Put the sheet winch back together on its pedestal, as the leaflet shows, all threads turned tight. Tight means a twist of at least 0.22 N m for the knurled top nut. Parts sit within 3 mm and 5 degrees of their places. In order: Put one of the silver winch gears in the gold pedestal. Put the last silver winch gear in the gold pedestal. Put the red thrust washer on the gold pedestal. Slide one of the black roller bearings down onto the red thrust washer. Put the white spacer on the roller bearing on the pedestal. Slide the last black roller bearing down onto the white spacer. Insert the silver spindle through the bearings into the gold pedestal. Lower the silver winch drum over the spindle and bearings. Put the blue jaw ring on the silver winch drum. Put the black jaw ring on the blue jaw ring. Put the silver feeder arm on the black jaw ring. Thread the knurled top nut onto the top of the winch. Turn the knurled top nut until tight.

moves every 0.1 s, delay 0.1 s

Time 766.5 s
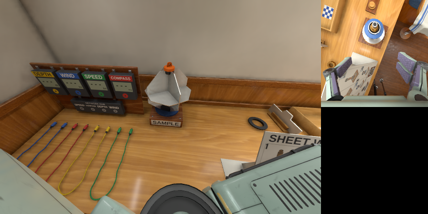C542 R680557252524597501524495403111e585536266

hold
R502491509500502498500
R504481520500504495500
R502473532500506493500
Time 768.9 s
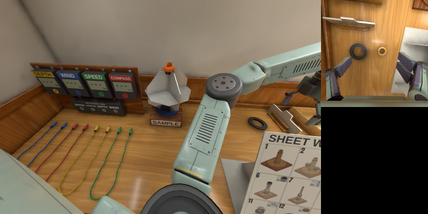C542 R641580329513599496497496400111e549549320

R497546532503503506500
R497544529502504505500
R497545528502504505500
R498538522502503504500
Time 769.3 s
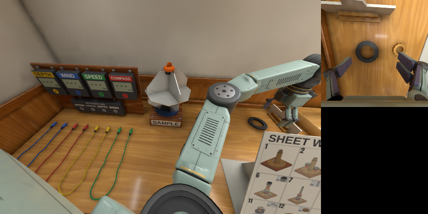C542 R640599343504600498492498400111e552557321

R499527514502502503500
R500515507
R500508503501500501500
R500503502
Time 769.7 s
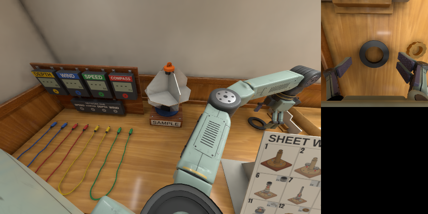C542 R640610348500600500490500401111e554562321

hold
hold
R500501500
R500509499
R499518499
